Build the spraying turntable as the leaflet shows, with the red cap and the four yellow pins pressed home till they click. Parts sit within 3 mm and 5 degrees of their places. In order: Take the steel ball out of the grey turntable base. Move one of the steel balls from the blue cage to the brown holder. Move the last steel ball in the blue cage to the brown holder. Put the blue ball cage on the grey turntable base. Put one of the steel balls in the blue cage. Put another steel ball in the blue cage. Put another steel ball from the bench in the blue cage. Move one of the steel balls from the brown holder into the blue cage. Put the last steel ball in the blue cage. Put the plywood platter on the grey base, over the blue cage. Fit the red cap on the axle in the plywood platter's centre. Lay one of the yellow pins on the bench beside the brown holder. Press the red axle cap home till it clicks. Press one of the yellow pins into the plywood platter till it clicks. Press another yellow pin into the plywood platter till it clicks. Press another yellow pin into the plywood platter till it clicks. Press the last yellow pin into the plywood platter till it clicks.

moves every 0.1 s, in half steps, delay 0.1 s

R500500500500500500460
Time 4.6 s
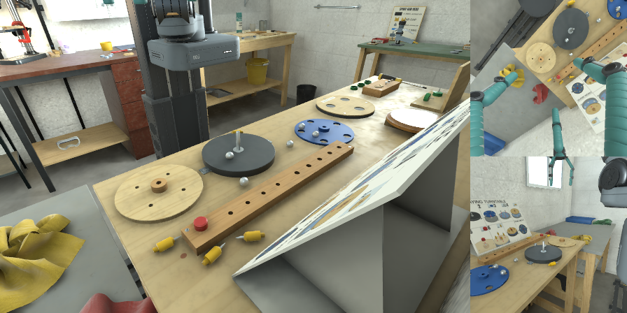C534 R468503353500600500578500563128e461446409

R505510504500500500460
R511526509500500500460
R523552518500500500460
R532580527500500500460
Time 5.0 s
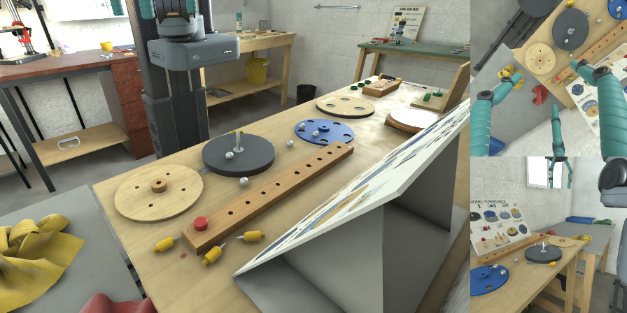C534 R470507354500600500578500563110e462445411

R540598535500500500460
R542606538500500500460
R544610539500500500460
R544610539498500499468
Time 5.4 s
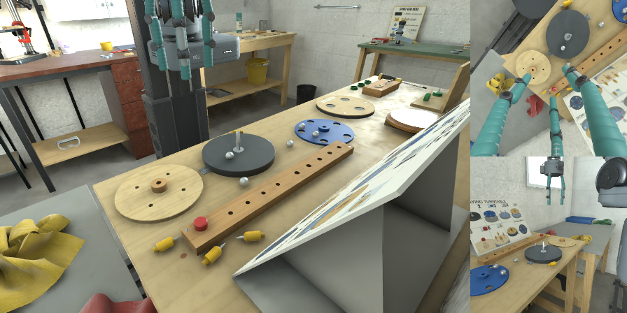C534 R478529362500600500578500563073e466442417

R542608538
R541608537500498500500
R541606537500498500500
R540604535
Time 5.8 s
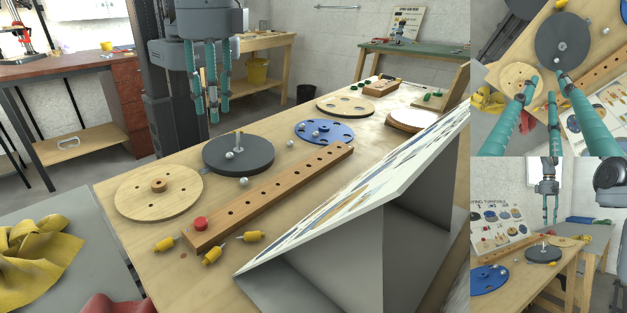C534 R488554370500600501578500563046e473444415

R532584527
R521558518
R509530508
R503510503
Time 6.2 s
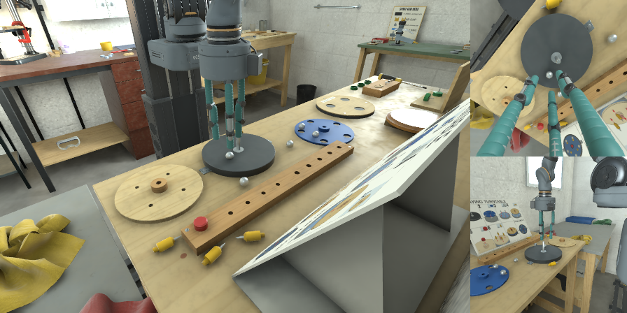C534 R494570376500600500578500563046e481449409

hold
hold
R499512497500500500490
R500528496
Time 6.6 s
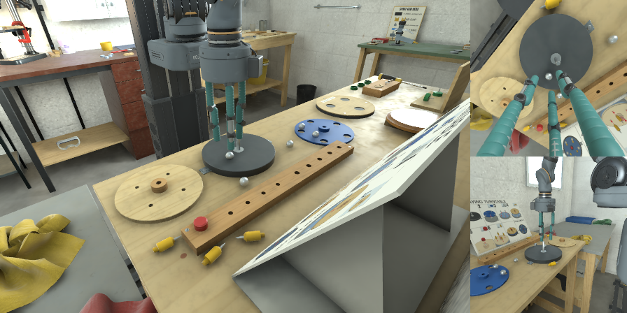C534 R494571376500600500578500563046e481449408

R500540496
R501542498
R500532500
R500520500500502500475
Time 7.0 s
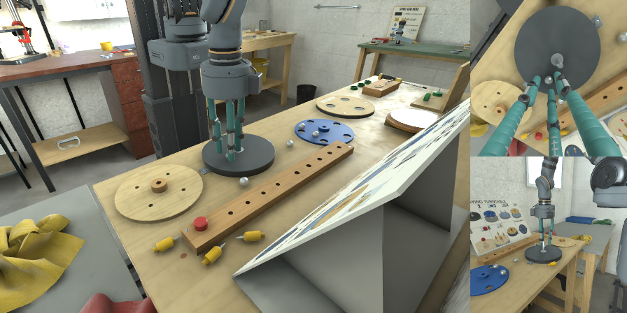C534 R494579375500600500578500563036e483454403

R500510500
R500504500500498500500
hold
hold
